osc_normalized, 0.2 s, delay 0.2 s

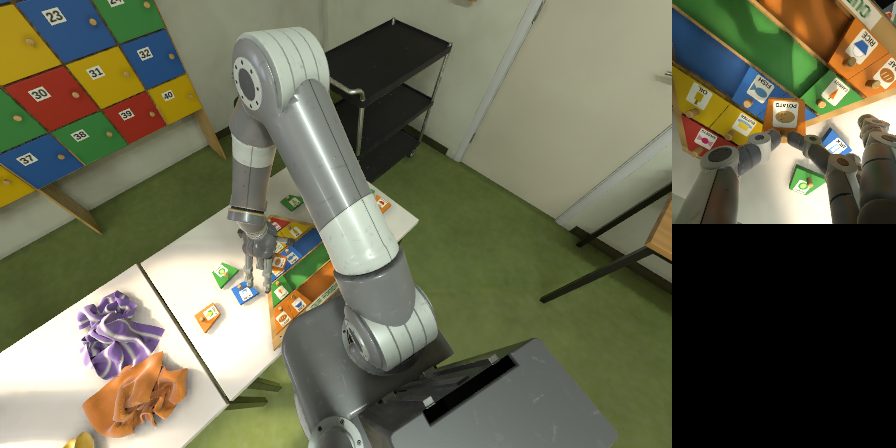R 457 142 92, 0 1 -100, -77 63 0, 6, tips 0 -16 175, 30 103 173, 0 14 177, -30 99 175. Base. Camera 1 126 945, 47 -24 -85, -45 -89 0

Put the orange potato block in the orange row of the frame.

[-0.255, -0.165, -0.012, -0.003, 0.009, -0.318, 1.00, 0.000, 0.000, 0.000, 0.000, -0.008, 0.004, 0.000, 0.000, 0.000, 0.000, 0.000, 0.000, 0.000, 0.000, 0.000]
